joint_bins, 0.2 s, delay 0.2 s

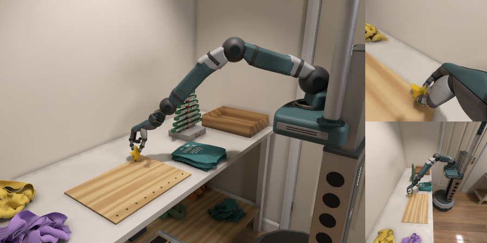R joints -34 64 74 0 33, 645 432 820, -5 36 -93, 99 15 0, 12, tips 15 28 125, 16 66 125, 6 43 75. Torso joints 647. Base. Camera -277 1249 1371, 59 -73 -33, -78 -63 0

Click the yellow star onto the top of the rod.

128 128 128 128 128 32 128 128 128 128 128 128 128 128 128 128 128 128 128
